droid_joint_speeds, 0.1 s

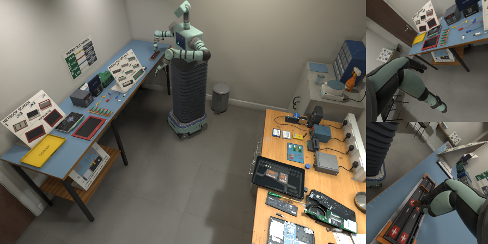R joints -37 42 44 76 127 -101 -66, 76 -611 48, 2 0 -100, 78 62 2, 0, tips 12 32 104, 20 42 105, 5 44 105. L joints 64 90 -53 113 97 -76 66, 479 343 344, 0 0 -100, -100 0 0, 81, tips 13 10 103, 18 -89 104, 3 -89 105. Torso joints 375. Base. Camera 1186 1888 1413, -37 -62 -70, -85 52 -2

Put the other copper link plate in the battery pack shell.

[-0.05, -0.25, 0.19, 0.09, -0.05, 0.27, -0.03, 1.00, 0.000, 0.000, 0.000, 0.000, 0.000, 0.000, 0.000, 0.000, 0.000, 0.00, 0.00, 0.00, 0.00, 0.00, 0.00, 0.00, 0.00, 0.000, 0.000, 0.000, 0.000, 0.000, 0.000, 0.000, 0.000, 0.000, 0.000, 0.000, 0.000, 0.00]
